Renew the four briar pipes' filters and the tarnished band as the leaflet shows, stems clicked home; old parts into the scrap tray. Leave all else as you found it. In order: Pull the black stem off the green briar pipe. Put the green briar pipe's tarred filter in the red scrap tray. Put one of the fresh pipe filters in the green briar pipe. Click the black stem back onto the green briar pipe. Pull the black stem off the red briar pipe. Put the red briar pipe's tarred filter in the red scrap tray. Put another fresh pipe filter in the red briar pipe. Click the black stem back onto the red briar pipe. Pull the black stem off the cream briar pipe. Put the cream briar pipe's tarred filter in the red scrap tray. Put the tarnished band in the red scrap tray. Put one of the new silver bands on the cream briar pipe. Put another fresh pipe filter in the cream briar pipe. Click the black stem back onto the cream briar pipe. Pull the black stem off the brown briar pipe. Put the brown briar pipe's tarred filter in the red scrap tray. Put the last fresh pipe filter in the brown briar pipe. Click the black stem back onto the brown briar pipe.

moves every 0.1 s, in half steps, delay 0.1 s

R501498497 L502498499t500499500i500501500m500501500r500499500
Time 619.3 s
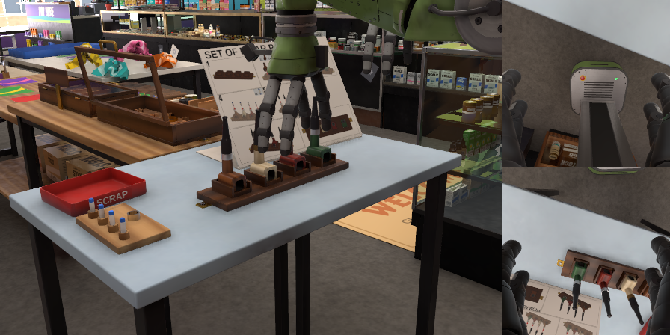C519 R565538518500600500449500414126t518426647i518574647m482574647r482426647e624503477 L514555453500600500551500586126t518574647i518426647m482426647r482574647e568508400

R497500499501496502500t500506500i500494500m500494500r500506500 L509500503503486503500t500494500i500506500m500506500r500494500
R489504499504490505500t500512500i500489500m500489500r500511500 L521502512504464507500t500488500i500512500m500512500r500488500
R482506497504484507500i500489500m500489500r500511500 L532504521509444510500t500488500i500512500m500512500r500488500
R479508498505480509500t500509499i500489499m500489499r500511499 L538502528514430512500t500491500i500511500m500511500r500489500
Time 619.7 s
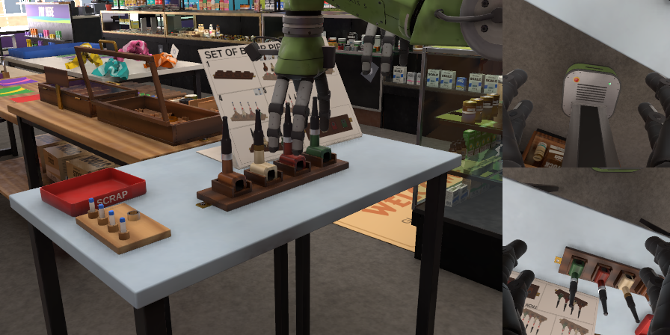C519 R563539518498600502455500411111t518437647i518564647m482564647r482436647e624505477 L518555455496600503530498595110t518563647i518437647m482437647r482563647e571511398

R476510497504478511500t500506500i500489500m500489500r500511500 L543504530519420513500t500494500i500511500m500511500r500489500
R472510498504476513500t500505500i500489500m500489500r500511500e496522501 L548504533524412509500t500495500i500511500m500511500r500489500e519522488
R468512500504474513500t500506500i500488500m500488500r500512500 L550504539530406507500t500495500i500511500m500511500r500489500
R468512498504472513500t500507500i500489500m500489500r500511500 L553504540535402505500t500494500i500511500m500511500r500489500
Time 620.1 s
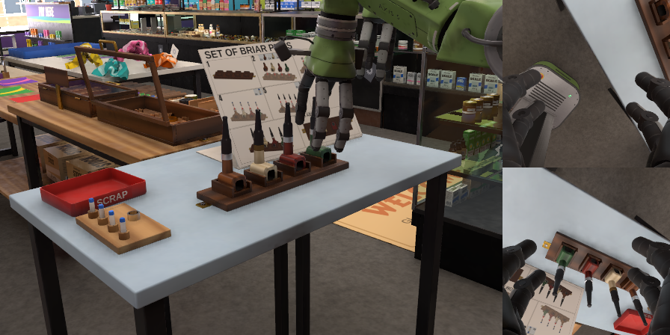C519 R557541518489599503471500404091t518444647i518551647m482551647r482449647e623510478 L527556463483598512470483594090t518556647i518449647m482449647r482551647e577517393

R466512498505470515500t500508500i500489500m500489500r500511500 L555506539542400501500t500492500i500511500m500511500r500489500
R466514498503470516500t500508500i500488500m500488500r500512500 L557506540547398495500t500492500i500511500m500511500r500489500
R466514500501470516500t500508500i500488500m500488500r500512500 L557508540551400490500t500491500i500512500m500512500r500488500
R468512500501470516500t500509500i500488500m500488500r500512500 L555506541554404485500t500491500i500512500m500512500r500488500
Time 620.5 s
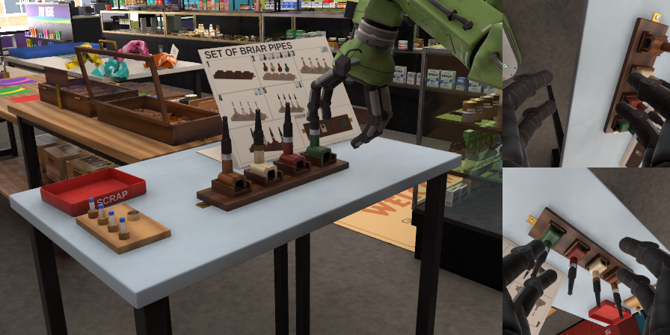C519 R548545518477597501495500400065t518455647i518536647m482536647r482464647e621515479 L539558473469591528414461534065t518545647i518464647m482464647r482536647e582525387

R468512500500472515500t500509500i500488500m500488500r500512500 L553506540555410482500t500491500i500512500m500512500r500488500
R470512499500474515500t500510500i500489500m500489500r500511500 L551506536556416478500t500491500i500512500m500512500r500488500
R472512498500476515500t500512500i500494500m500494500r500506500 L548506533555422476500t500488500i500513500m500513500r500487500
R475510500500476513500t500512500i500495500m500495500r500505500 L545504530553430475500t500488500i500513500m500513500r500487500
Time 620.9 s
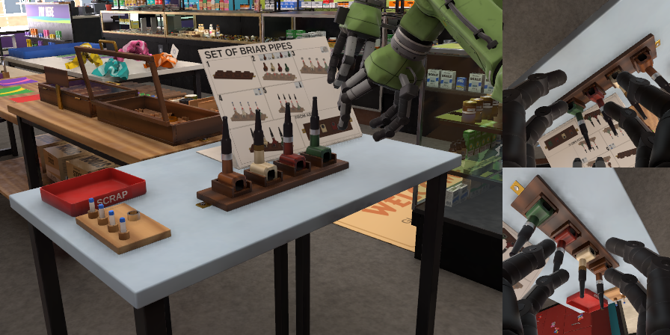C519 R542547518469595497511500401044t518466647i518525647m482525647r482475647e620518480 L548559480463584540408472474043t518535647i518476647m482476647r482524647e582529383

R477508499497480511500i500499500m500499500r500501500 L540504527548440474500t500487500i500513500m500513500r500487500
R481506500499482509500t500509497i500484495m500484495r500516495 L533504525543450476500t500487500i500506500m500506500r500494500
R487504500500488506500t500502500i500499500m500499500r500501500 L522502516530468482500t500487499i500506499m500506499r500494499
Rt500506499i500493498m500493498r500507498 L513500506514486491500t500490499i500502499m500502499r500498499
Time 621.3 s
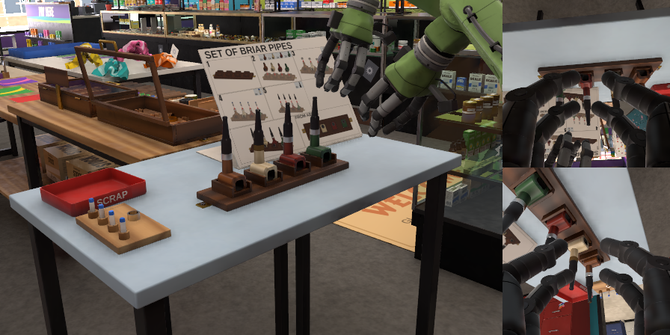C519 R537549518464593491524500403024t518476645i518516645m482516645r482484645e618518482 L554559486459577549422498438016t518518647i518486647m482486647r482514647e582531381

Rt500501501i500507502m500507502r500493502 L504498499t500491496i500517493m500517493r500483493
Rt500501501 Lt500498500i500502500m500502500r500498500
Lt500498500i500503499m500503499r500497499
Lt500487495i500515492m500517491r500483491
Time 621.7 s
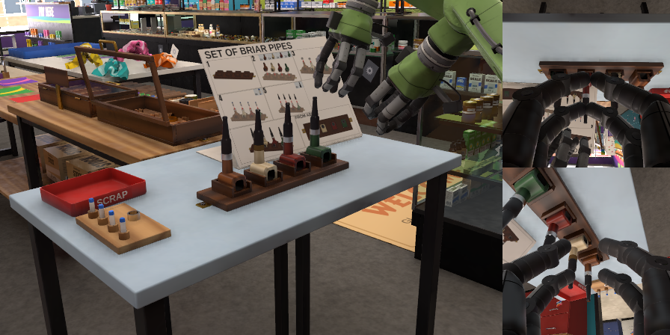C519 R537549518464593491524500403029t518477647i518522646m482522646r482478646e618519482 L555559486460577550422500437002t518512646i518494645m482492645r482508645e582531380

Lt500500501i500496502m500497501r500503501
R503498497 L501498497t500498499i500503499m500505498r500495498
Lt500501500i500498501m500501500r500499500
Lt500501501i500495502m500497502r500503502
